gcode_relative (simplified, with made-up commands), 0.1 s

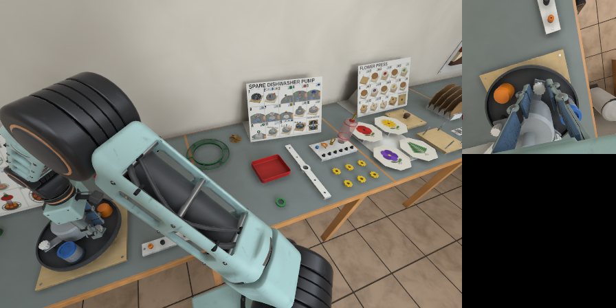R 398 430 116, 0 0 -100, -100 1 0, 33. Base. Camera -3 110 728, 67 -22 -71, -31 -95 0

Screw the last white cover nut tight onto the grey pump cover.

G91 G1 X-0.1 Y0.6 Z0.0 A0.3 B0.4 C11.2 S33.3
